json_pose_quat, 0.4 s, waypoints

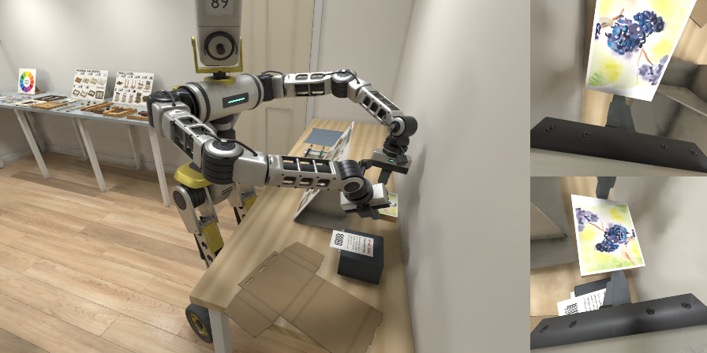R 599 40 150, 23 60 -76, 86 23 45, 0. L 557 208 148, -8 -9 -99, -95 -28 10, 0. Base. Camera 751 -633 606, -56 68 -48, 77 63 0
{"right": {"position": [0.599, 0.040, 0.150], "rotation": [0.075, -0.521, -0.781, -0.337], "gripper": 0.000}, "left": {"position": [0.557, 0.208, 0.148], "rotation": [0.061, 0.800, -0.597, -0.006], "gripper": 0.000}, "base": [0.000, 0.000, 0.000]}

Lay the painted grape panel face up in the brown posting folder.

{"right": {"position": [0.598, -0.027, 0.152], "rotation": [0.075, -0.544, -0.761, -0.345]}, "left": {"position": [0.577, 0.116, 0.152], "rotation": [0.074, 0.770, -0.633, 0.005]}}
